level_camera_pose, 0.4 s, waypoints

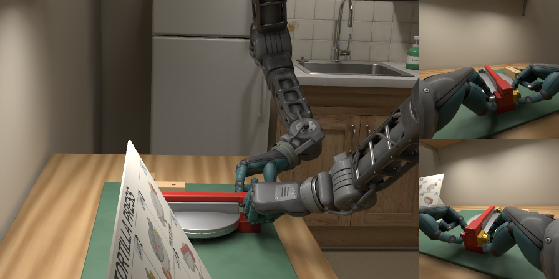R 100 448 1216, -16 71 -68, -96 -28 -6, 10, tips 14 28 124, 15 62 125, 7 44 64, -10 41 57. L 105 448 1138, -27 76 58, 96 28 8, 6, tips 17 -31 124, 18 -60 126, 6 -44 64, -10 -41 57. Base. Camera 496, 1 25 97, 100 -4 0
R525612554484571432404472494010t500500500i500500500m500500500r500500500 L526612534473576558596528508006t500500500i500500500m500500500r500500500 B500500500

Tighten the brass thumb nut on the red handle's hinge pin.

R525612554519573434402519493000t503520493i503482493m499501498r499501499 L527612535439556556571570506000t500480493i502519493m500499499r499499499
